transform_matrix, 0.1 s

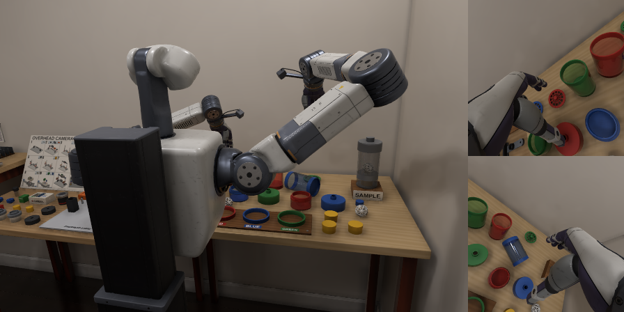R 524 -339 1155, 0 0 -100, 100 0 0, 96, tips 15 -12 123, 21 106 124, 4 106 125, -13 107 122, -28 104 102. L 594 -8 1013, 0 0 -100, -100 0 0, 96, tips 15 10 124, 24 -103 125, 6 -103 125, -10 -40 66, -22 -39 59. Base. Camera -637 -364 1391, 92 24 -30, 24 -97 -5
right matrix: -0.001 1.000 -0.001 0.524 1.000 0.001 0.001 -0.339 0.001 -0.001 -1.000 1.155; gripper: 0.096; thumb: 0.015 -0.012 0.123; index: 0.021 0.106 0.124; middle: 0.004 0.106 0.125; ring: -0.013 0.107 0.122; little: -0.028 0.104 0.102
left matrix: 0.001 -1.000 0.002 0.594 -1.000 -0.001 0.001 -0.008 -0.001 -0.002 -1.000 1.013; gripper: 0.096; thumb: 0.015 0.010 0.124; index: 0.024 -0.103 0.125; middle: 0.006 -0.103 0.125; ring: -0.010 -0.040 0.066; little: -0.022 -0.039 0.059
base: 0.000 0.000 0.000

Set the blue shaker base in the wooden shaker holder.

left matrix: 0.002 -1.000 0.001 0.568 -1.000 -0.002 0.000 -0.040 0.000 -0.001 -1.000 0.964; thumb: 0.015 0.009 0.124; index: 0.023 -0.104 0.126; little: -0.021 -0.039 0.059
